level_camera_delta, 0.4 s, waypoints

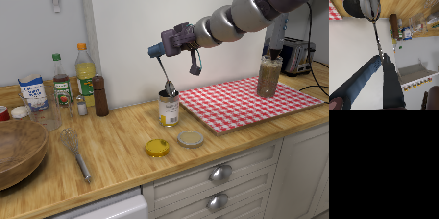R -41 204 819, -65 37 66, -71 0 -70, 11. Camera 493, -1 46 89, 100 1 0

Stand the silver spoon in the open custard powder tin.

R522473549523504522489
